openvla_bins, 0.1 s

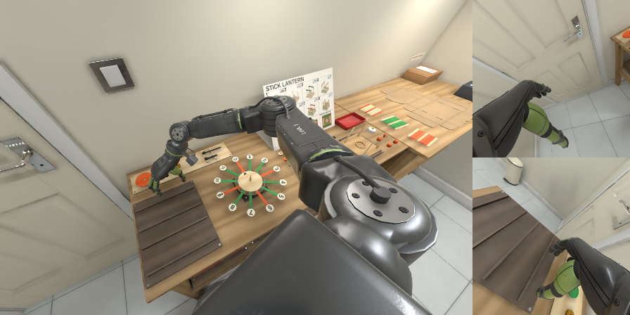R -242 103 650, 2 67 75, -84 42 -35, 80, tips 15 -1 125, 24 94 125, 6 94 125, -10 40 66, -22 39 59. L -570 305 78, 0 67 74, 66 56 -51, 96, tips 15 12 123, 21 -106 124, 4 -106 125, -13 -107 122, -28 -104 102. Base. Head -41 48. Camera 607, 0 -67 -74

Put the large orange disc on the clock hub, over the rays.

116 124 131 128 146 150 214 128 128 128 128 128 128 128 128 128 128 128 128 128 128 128 128 128 128 128 128 128 255 128 128 128 128 128 128 128 128 128 128 128 128 128 128 128 128 128 128 128 128
